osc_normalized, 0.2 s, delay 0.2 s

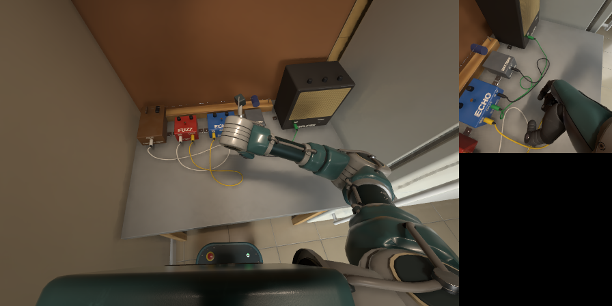R 474 -38 136, 39 43 -81, 10 -90 -42, 29, tips 16 16 107, 16 78 108, 6 43 74, -10 40 66, -22 39 59. Base. Head -1 59. Camera 121 -4 668, 51 -1 -86, -2 -100 0

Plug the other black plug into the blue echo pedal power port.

done
